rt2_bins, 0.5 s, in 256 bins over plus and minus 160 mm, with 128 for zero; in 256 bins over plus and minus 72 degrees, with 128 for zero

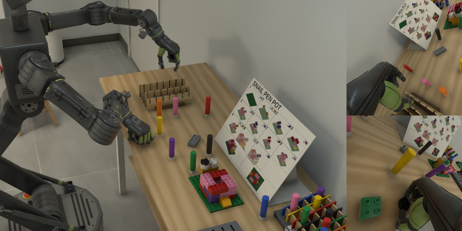R 406 -238 -5, 1 -1 -100, 79 -61 1, 19, tips 16 20 106, 18 64 107, 7 43 75, -10 40 66, -21 39 59. L 590 -48 221, -1 0 -100, -79 61 1, 27, tips 15 -18 124, 15 -75 125, 6 -44 74, -10 -40 66, -21 -39 59. Base. Camera -18 -1749 1143, 29 79 -54, 94 -34 2

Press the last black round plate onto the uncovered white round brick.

0 128 128 128 128 128 128 253 128 138 126 128 124 126 128 128 124 128 128 125 129 128 125 128 128 128 128 128 128 184 128 128 128 128 128 128 128 128 128 128 128 128 128 128 128 128 128 128
